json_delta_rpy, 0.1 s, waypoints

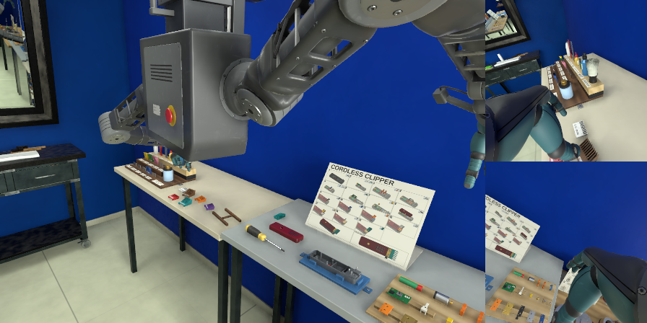R 392 -509 1341, 0 0 -100, 100 0 0, 96, tips 15 -12 123, 21 106 124, 4 106 125, -13 107 122. L 256 702 1023, 33 5 -94, 22 -98 2, 38, tips 15 -10 124, 15 -83 126, 6 -43 74, -10 -40 66. Base. Camera -330 -707 1534, 54 79 -30, 83 -55 3

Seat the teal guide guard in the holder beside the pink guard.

{"right": {"position": {"x": 0.0, "y": -0.2, "z": 0.1}, "thumb": {"thumb_x": 0.0, "thumb_y": 0.1, "thumb_z": 0.0}}, "left": {"position": {"x": -1.0, "y": -5.0, "z": -4.4}, "rotation": {"roll": -0.5, "pitch": 2.0, "yaw": 0.0}, "grip": 0.40, "thumb": {"thumb_x": 0.1, "thumb_y": 0.0, "thumb_z": 0.0}, "index": {"index_x": 0.0, "index_y": -0.2, "index_z": 0.0}, "middle": {"middle_x": 0.0, "middle_y": 0.1, "middle_z": -0.2}, "ring": {"ring_x": 0.0, "ring_y": 0.0, "ring_z": 0.1}}, "base": {"forward": 0.2, "left": -1.0, "turn_left": 0.0}}
